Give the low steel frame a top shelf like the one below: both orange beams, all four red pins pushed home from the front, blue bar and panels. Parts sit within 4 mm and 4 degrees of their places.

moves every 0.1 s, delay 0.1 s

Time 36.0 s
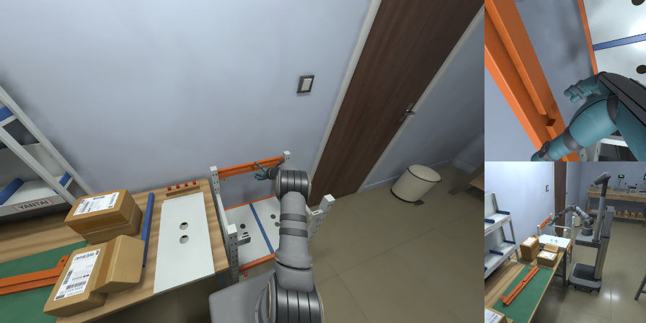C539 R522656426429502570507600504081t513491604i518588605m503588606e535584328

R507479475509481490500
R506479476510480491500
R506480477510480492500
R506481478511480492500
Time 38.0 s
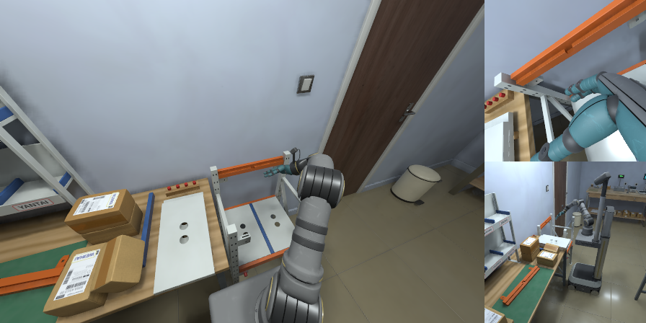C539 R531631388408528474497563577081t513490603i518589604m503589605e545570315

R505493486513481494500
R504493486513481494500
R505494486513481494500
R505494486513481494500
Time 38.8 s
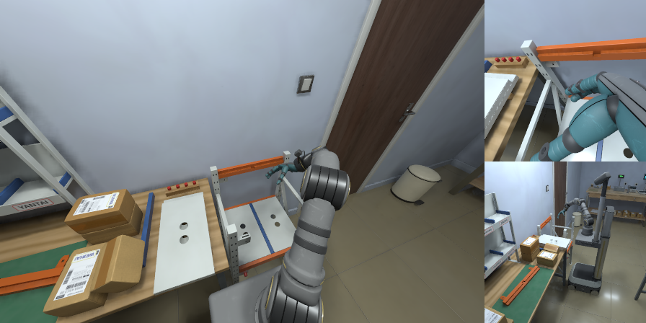C539 R535627378431552450468540586081t513490603i518589604m503589605e545568312

R504497490513481493500
R504497490513481493500
R503497490513481494500
R503497490513481494500
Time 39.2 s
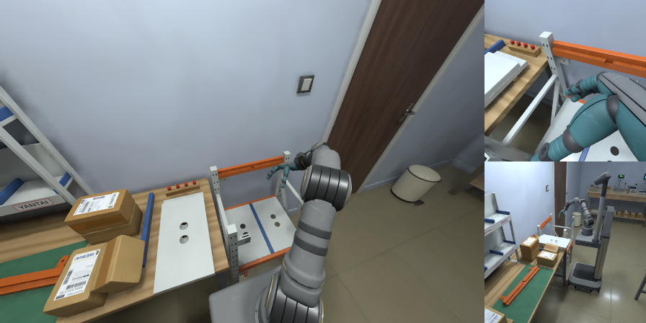C539 R537627374447566446452530583081t513490603i518589604m503589605e545566311

R503497491513481494500
R503497492513481494500
R503498493513481494500
R503498493512481494500
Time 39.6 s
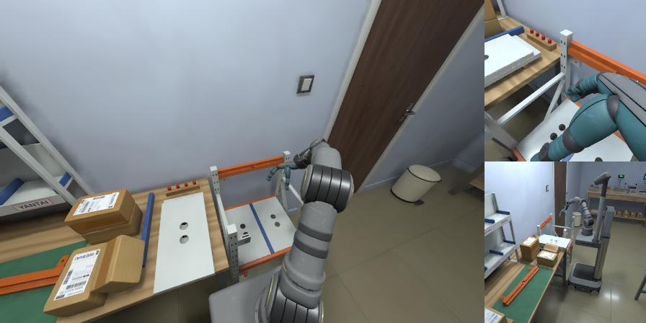C539 R538626371464577447436521574081t513490603i518589604m503589605e544564309

R503498493512481493500
R502498494512481493500
R502498495512481493500
R502498495512481494500
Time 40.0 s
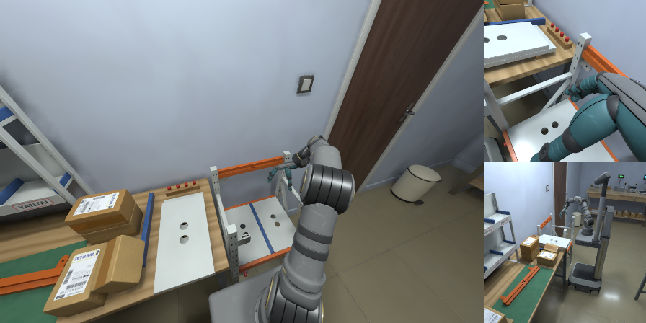C539 R540626369482587453422517561081t513490603i518589604m503589605e542562307

R502498495512480494500
R502499495511480494500
R502498496511480493500
R501499497511480493500
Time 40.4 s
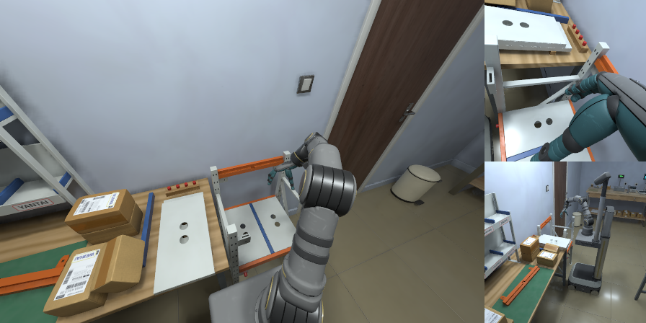C539 R541626367499593464411516543081t513490603i518589604m503589605e541560304

R501498497511480493500
R501498497511480494500
R501498497511480493500
R500498498510480494500
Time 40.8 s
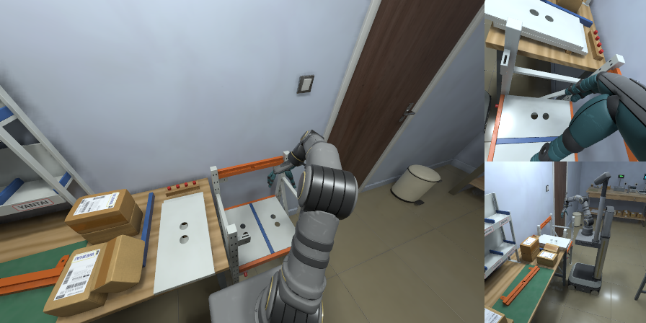C539 R542625366513597478405519523081t513490603i518589604m503589605e539558302

R500498498510480493500
R500499499510480493500
R499499499510480493500
R499499499509480493500
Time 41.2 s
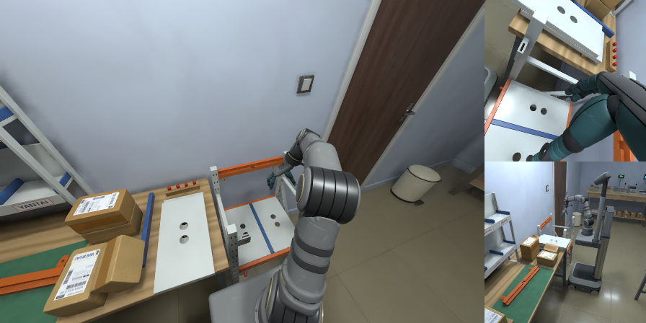C539 R543625366525597494403525503081t513490603i518589604m503589605e537556298

R498498499509480493500
R499499499509480493500
R499500499507483494500
R499501500505487496500
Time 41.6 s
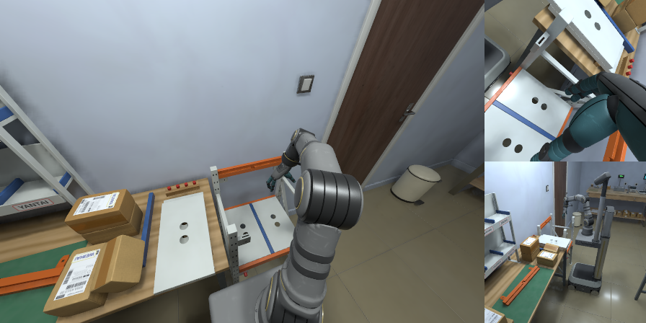C539 R542625366532594511407534483081t513490603i518589604m503589605e535554295

R499501500503493497500
hold
hold
hold
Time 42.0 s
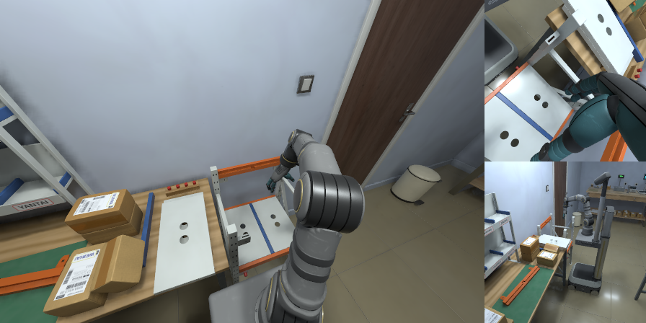C539 R542625366534592518410538477081t513490603i518589604m503589605e534554293

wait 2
B500502500
B500507500
B499514500
B498522500
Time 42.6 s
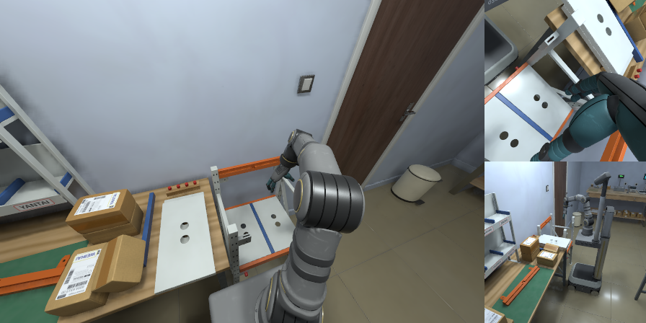C539 R542625366534592518410537477081t513490603i518589604m503589605e534554293

B498529500
B498536499
B497543499
B496549499
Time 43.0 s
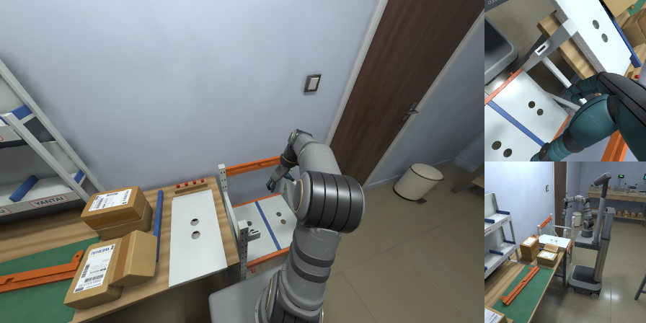C539 R542625366534592518410537477081t513490603i518589604m503589605e535554293

B496554500
B496559500
B496564499
B496568499
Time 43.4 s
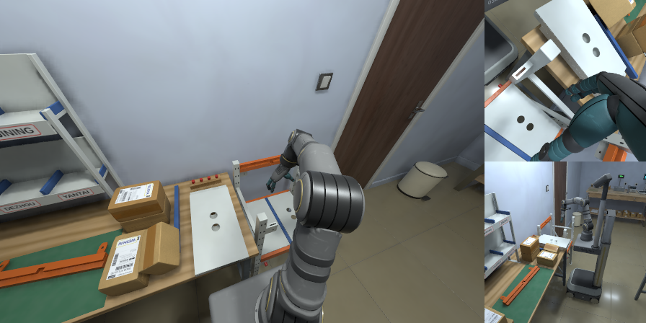C539 R542625366534592518410537477081t513490603i518589604m503589605e536554294

B495572499
B495574499
B495576499
B495578499
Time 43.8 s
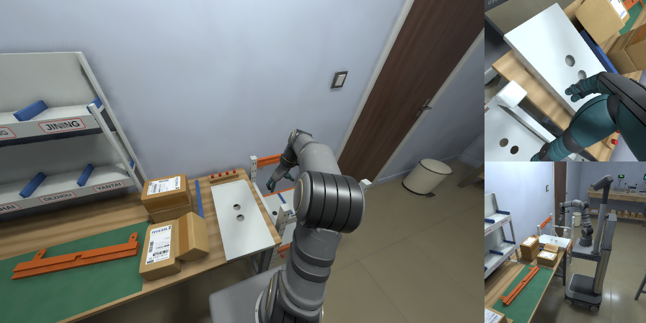C539 R542625366534592518410538477081t513490603i518589604m503589605e537554294

B495579499
B495578499
B495577500
B494576500
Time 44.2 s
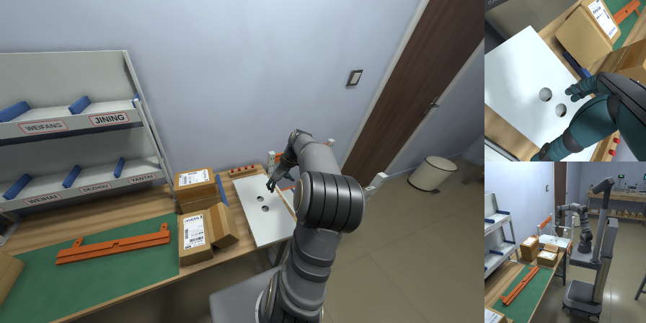C539 R542625366534592518410538477081t513490603i518589604m503589605e538554294

B495575499
B495572499
B496568499
B496563499
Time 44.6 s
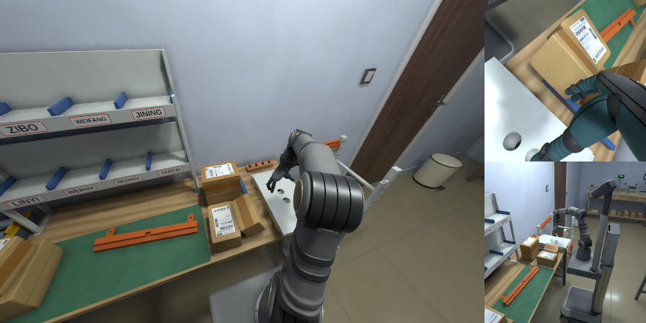C539 R542625366534592518410538477081t513490603i518589604m503589605e537554294

B496559499
B496554500
B496549500
B497542500
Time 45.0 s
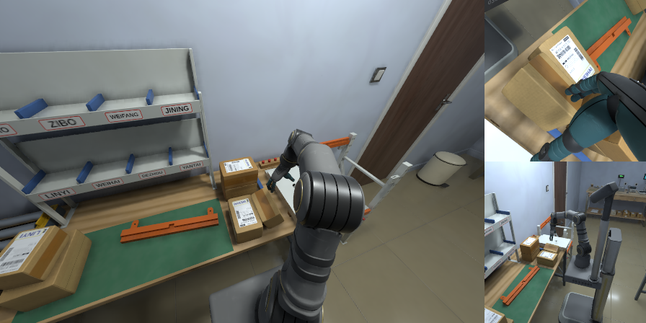C539 R542625367534592518410538477081t513490603i518589604m503589605e536554294

B498536499
B499529499
B499522500
B499515500
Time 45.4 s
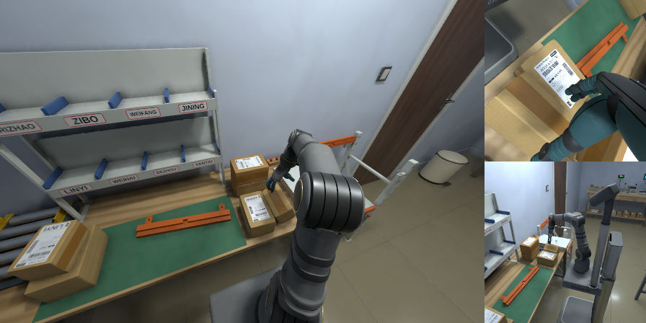C539 R542625366534592518410538477081t513490603i518589604m503589605e535554293

hold
hold
hold
hold
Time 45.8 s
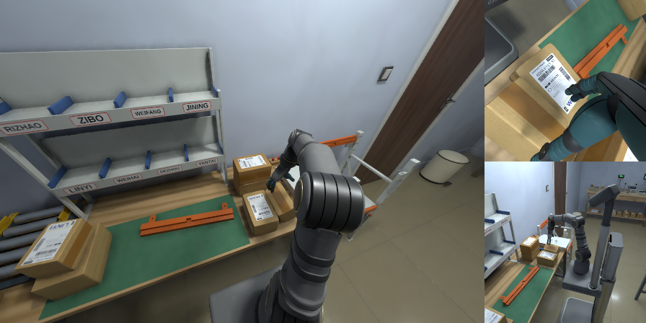C539 R542625366534592518410538477081t513490603i518589604m503589605e534554293

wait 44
Rt500499500i500501500m500501500
Rt500495498i500506497m500504498
Rt500488493i500514492m500511494
Rt499484489i500518488m500517489
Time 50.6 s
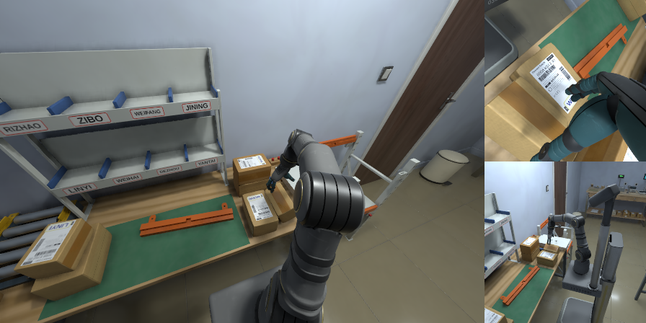C539 R542625366534592518410538477081t513488603i518590604m503590605e534554293

Rt499485488i500517487m500517488
Rm500512491
Ri500506493
Rt501497498i500503497
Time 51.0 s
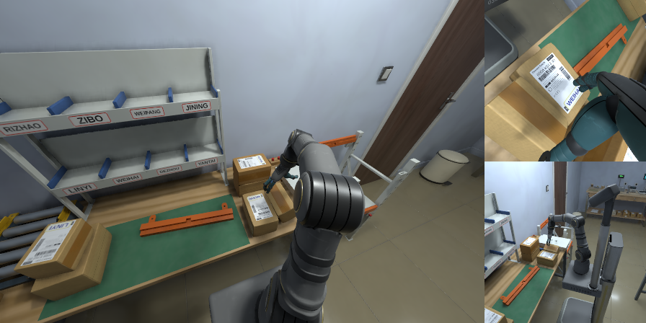C539 R542625366534592518410538477081t512471591i518608593m503609593e534554293

Ri500501499
R500504501t501504504i500494505m500494505
R499512501499499500500t500510508i500488509m500488509
R498520502499498499500t500511508i500487509m500487509
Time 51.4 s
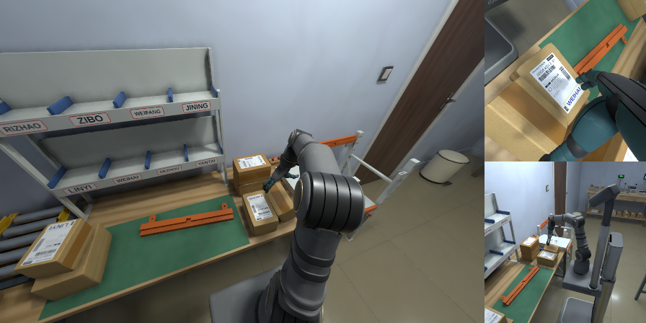C539 R542625366534592518410538477081t513469590i518609591m503610592e534554293

R497524502498498499500t500509506i500493505m500494504
R498524502499498499500i500495503m500495503
R499522502t500504502i500497502
R499520501500499500500t500501501i500498501m500498501
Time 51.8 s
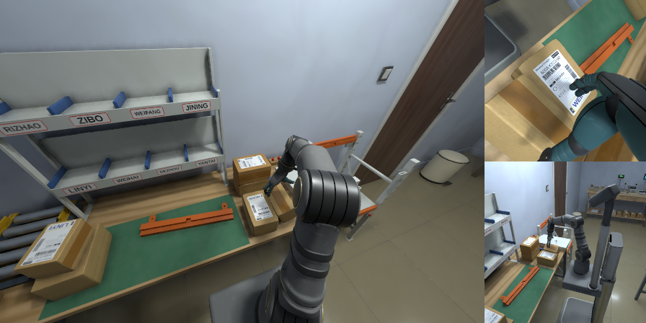C539 R541632367535592517411538475081t513481598i518598599m503599600e534555296

R499518501t500506502i500490504m500493502
R499517500t500497498i500499500m500499500
R500516500t500502500
R500513500t500512503i500494502m500497501
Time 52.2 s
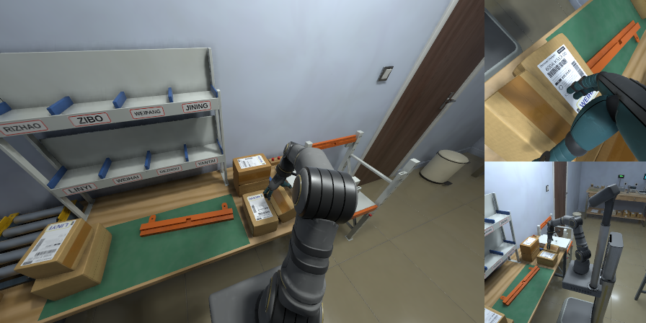C539 R541639367534592517411538474081t513485600i518591602m503593602e535556298

Rt500498500i500502500m500501500
Rt500499500i500501500m500499500
Rt500494498i500505498m500503499
R501500500
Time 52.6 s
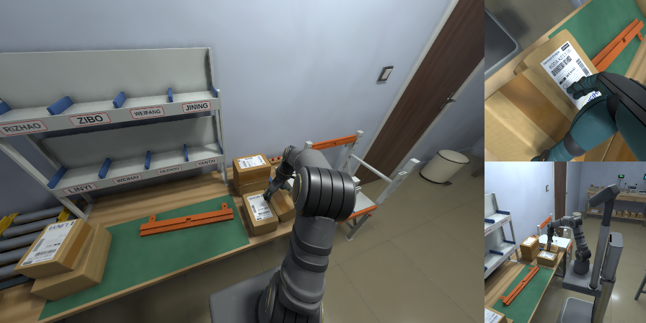C539 R541642367534592517411538474081t513486601i518593602m503594602e535556299

hold
R501502500
R501505501
R502509501
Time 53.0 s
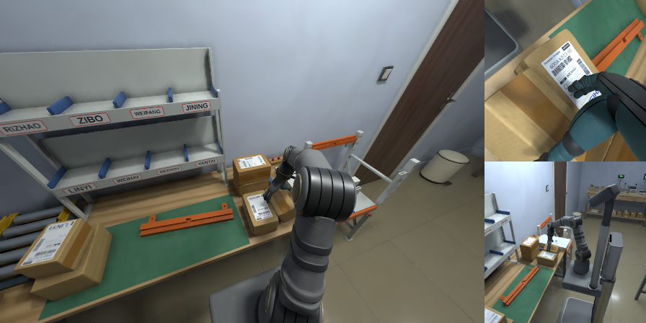C539 R541643367534592517411538474081t513484600i518595601m503596602e535556299

R503511501
R504510501499499500500
R504506502
R505503502
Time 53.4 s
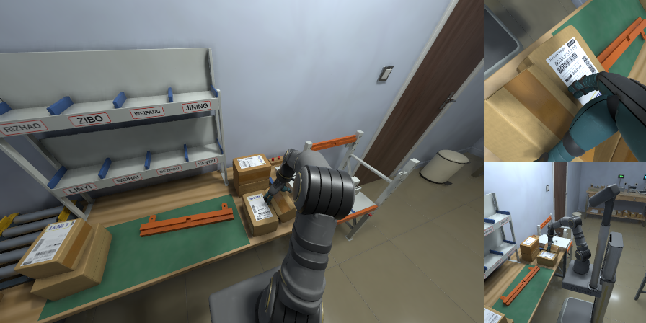C539 R542646367534592517411538473081t513484600i518595601m503596602e536557300

R506501502
R506501502
R506500503
R506501503
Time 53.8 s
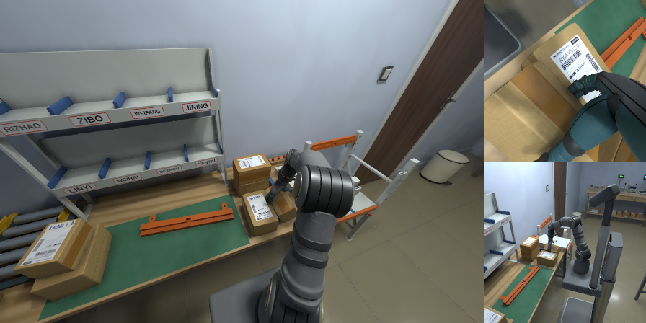C539 R544647368534592517411538473081t513484600i518596600m503596602e537558302

R507501503
R507502502
R507502502m500499501
R507502502
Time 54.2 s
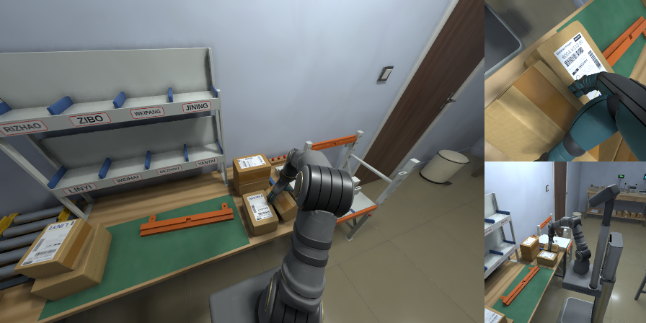C539 R546647369534593517411537473081t513484600i518596600m503597601e538559303

R507503503
R506503503i500498501
R504502502
hold
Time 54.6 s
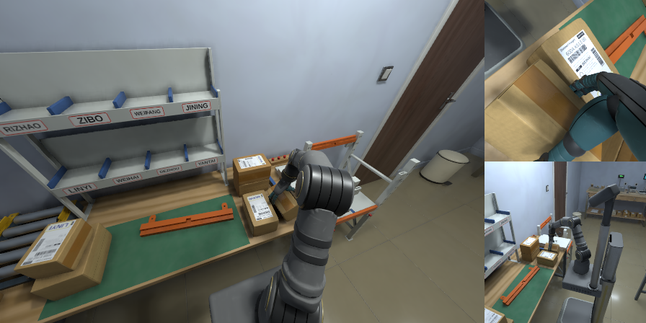C539 R548648369534593517411537473081t513484600i518596600m503596602e539559303

Ri501498501
hold
hold
hold
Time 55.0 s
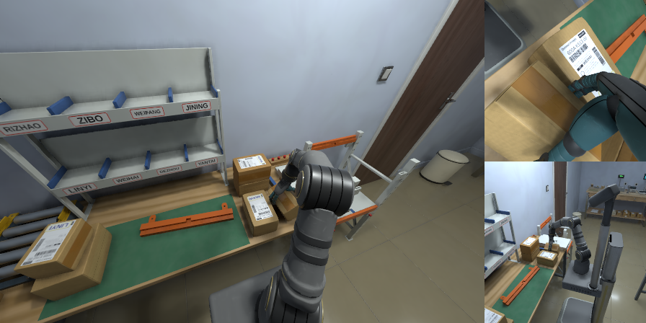C539 R548648369534592517411538473081t513484600i518594601m503595602e539559304

hold
hold
Ri499500500
hold
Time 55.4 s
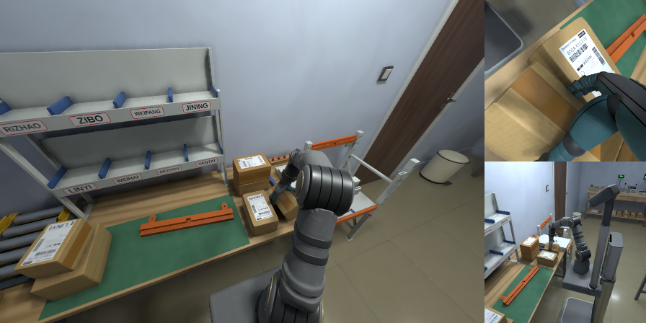C539 R548648369534592517411538473081t513484600i519594601m503595602e539559304

R500500501500500499500
R501502501501499498500i500501500
R503504502501497496500
R504505503502496495500
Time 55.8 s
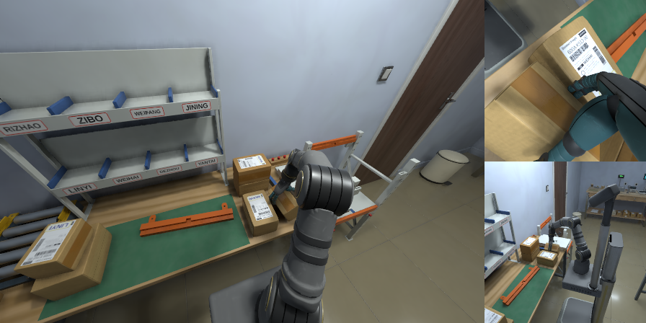C539 R549648370535592517412539473081t513484600i518595601m503596602e538559304

R504505503502496495500m501500500
R503504503
Ri500498500
R501501501500499499500m500499499
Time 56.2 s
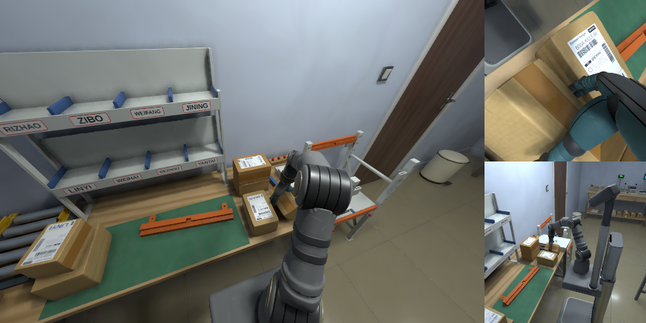C539 R550650370539590521415544470081t513484600i518597601m504596602e538560304

Ri500498500
hold
Rm500500501
R498500499500500499500i499498501
R497501499500500497500
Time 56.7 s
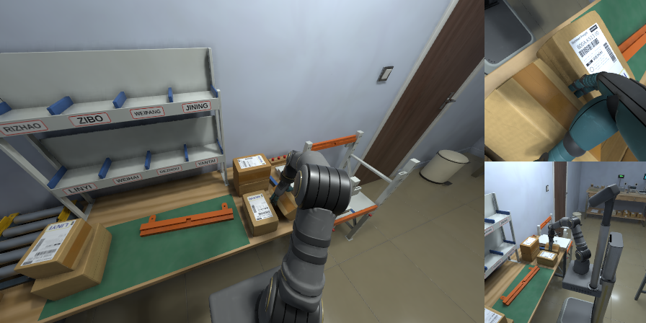C539 R550650371540589521416544469081t513484600i518595600m504596602e538560304

R496501498501500496500
R496502499501500496500m500501499
R498503500501500497500
R501504501500500497500
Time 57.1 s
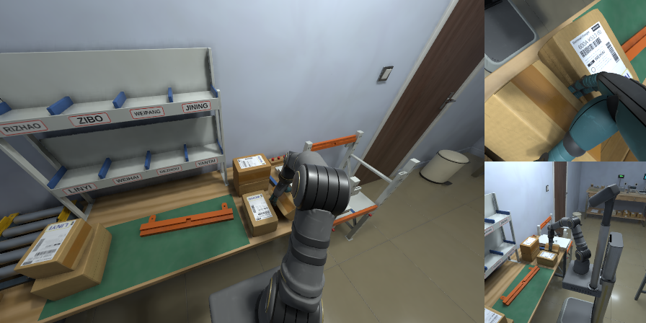C539 R549650370543588522418548470081t513484600i517594601m504594603e537559303

R503505502500500497500i501501500m499503499
R504505503500500497500
R503504502
hold
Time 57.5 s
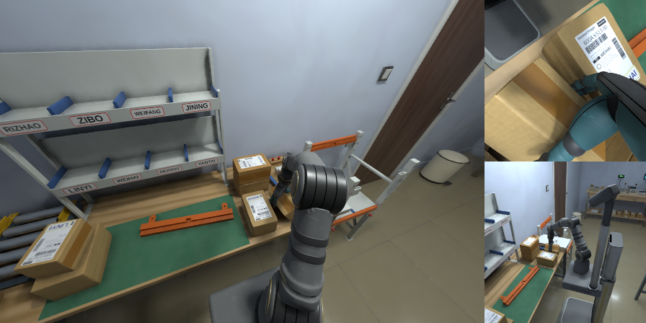C539 R550652371546586522419551470081t513484600i518596600m503596602e536559304

R501501501500500499500m500499501
hold
hold
Ri499498501
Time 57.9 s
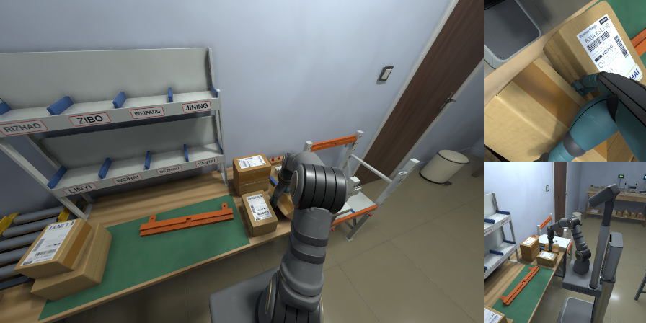C539 R550652371547586522420551470081t513484600i518596600m503596602e536560305

hold
R500500500500498498500
R500501501500496495500
R500501501499495494500
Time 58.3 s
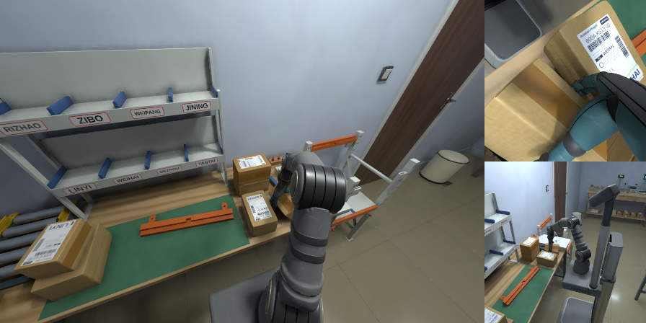C539 R550652371547585522421552469081t513484600i518595601m503596602e536560305

R500501501499495494500
hold
R500500500500498498500
hold
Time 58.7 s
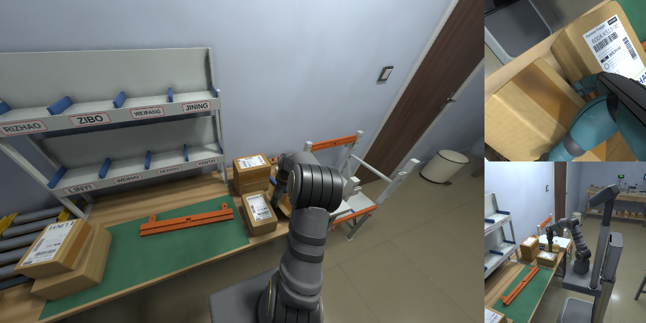C539 R550652371551582524426557464081t513484600i517595601m503596602e535560305

Rt500502501i500498501m501496502
Rt500504503i500499501m501494503
hold
Rt500505502m500494501
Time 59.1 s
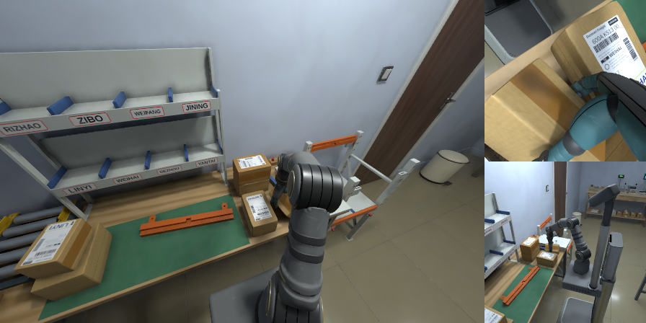C539 R550652371551582524426557464081t512486602i517595601m504591605e535560305

Rt500506502i500499500m500499500
Rt500505502
Rt500503501
Rt501500500i500496502m500497501
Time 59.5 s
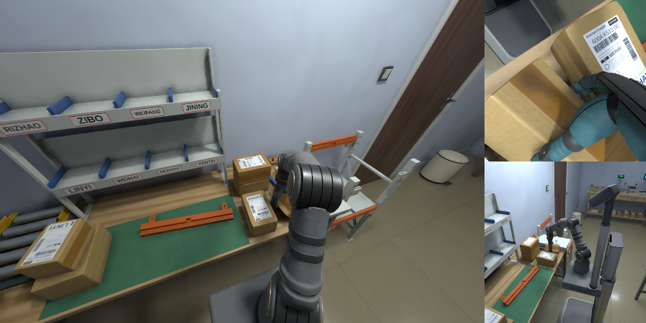C539 R550652371551582524426557464081t512490603i517594601m504591605e535560305

Rt501505501i500493503m500494501
Rt501508502i500492503m500493501
hold
Rt499507502
hold
R501497501
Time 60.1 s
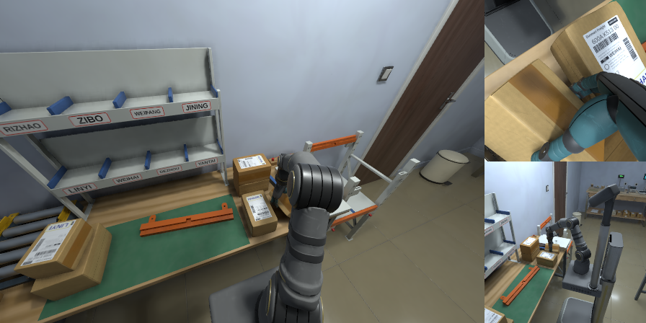C539 R550652371551582524426557464081t513492604i517591603m504588605e535560305

R501494501
R501492501
R501491500
R501491500t500509502i500493503m500493500
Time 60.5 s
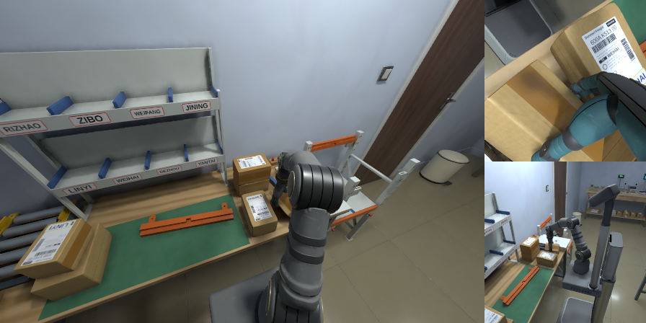C539 R550651371551582524426557464081t513492604i517590603m504588605e535559304

R501490500
hold
hold
R500498501
